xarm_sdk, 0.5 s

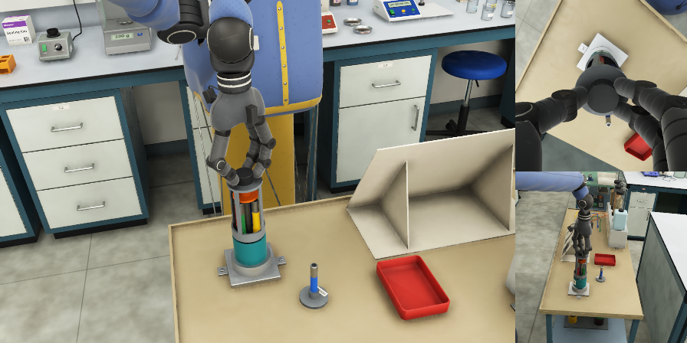R 734 -189 1060, 0 0 -100, -49 87 0, 27, tips 0 -25 176, 15 23 178, -15 24 178. Camera 1529 -311 1584, -82 16 -55, 22 97 -6
arm.set_servo_cartesian([733.7, -189.3, 1059.8, 179.9, 0.1, -150.5])
arm.set_gripper_position(148)
arm.move_thumb(0.0, -25.4, 175.9)
arm.move_index(15.2, 23.4, 177.7)
arm.move_middle(-15.2, 23.9, 177.8)

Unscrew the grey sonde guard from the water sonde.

arm.set_servo_cartesian([734.5, -187.2, 1060.5, 180.4, -0.2, -94.1])
arm.set_gripper_position(66)
arm.move_thumb(0.0, 3.7, 162.9)
arm.move_index(15.2, 0.0, 168.8)
arm.move_middle(-15.2, -0.5, 168.8)
